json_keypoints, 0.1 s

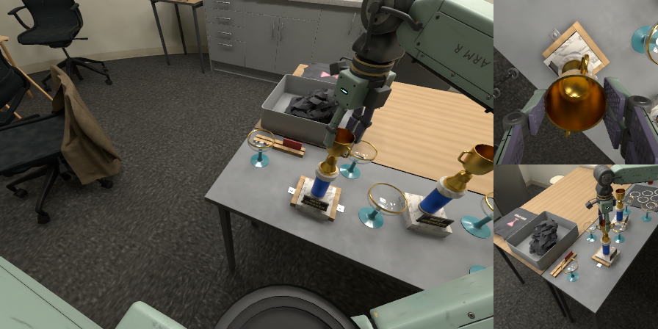R 662 1 1018, 1 0 -100, 75 -66 1, 55. Base. Camera 227 34 1338, 61 29 -74, 43 -90 0
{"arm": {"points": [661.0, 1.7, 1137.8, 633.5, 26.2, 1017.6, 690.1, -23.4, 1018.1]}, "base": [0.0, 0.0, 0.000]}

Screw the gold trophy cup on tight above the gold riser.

{"arm": {"points": [661.5, 1.0, 1136.9, 650.3, 32.4, 1016.9, 673.4, -29.7, 1016.8]}, "base": [0.0, -0.1, 0.000]}
